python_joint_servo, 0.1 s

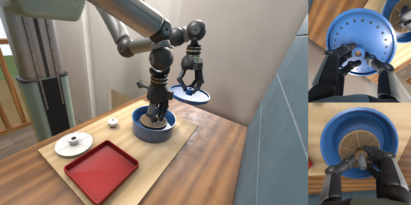R joints 83 -11 -120 47 -60 15 62, 594 64 81, 1 7 -100, -3 100 7, 21, tips 0 -16 143, 23 16 146, 0 22 147, -23 4 141. L joints 32 1 -2 82 17 -107 17, 653 241 172, 13 -5 -99, -85 -51 -9, 22, tips 0 17 144, 23 -16 147, 0 -22 148, -23 -1 141. Torso joints 896. Base. Camera 812 -376 403, -41 78 -47, 85 52 11
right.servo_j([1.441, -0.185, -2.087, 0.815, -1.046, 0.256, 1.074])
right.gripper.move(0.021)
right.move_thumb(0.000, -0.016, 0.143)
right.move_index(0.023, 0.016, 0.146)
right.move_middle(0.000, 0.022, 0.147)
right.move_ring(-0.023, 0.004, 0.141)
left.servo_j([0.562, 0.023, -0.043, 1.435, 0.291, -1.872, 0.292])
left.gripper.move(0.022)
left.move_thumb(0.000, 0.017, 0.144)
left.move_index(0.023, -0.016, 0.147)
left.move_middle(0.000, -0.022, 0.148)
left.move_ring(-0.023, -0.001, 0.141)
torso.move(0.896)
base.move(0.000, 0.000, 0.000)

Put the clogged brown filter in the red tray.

right.servo_j([1.452, -0.177, -2.078, 0.833, -1.054, 0.254, 1.079])
right.gripper.move(0.006)
right.move_thumb(0.000, 0.006, 0.131)
right.move_index(0.023, 0.003, 0.140)
right.move_middle(0.000, 0.001, 0.139)
left.servo_j([0.561, 0.023, -0.044, 1.439, 0.291, -1.873, 0.292])
left.gripper.move(0.007)
left.move_thumb(0.000, -0.007, 0.132)
left.move_index(0.023, 0.002, 0.139)
left.move_middle(0.000, 0.000, 0.139)
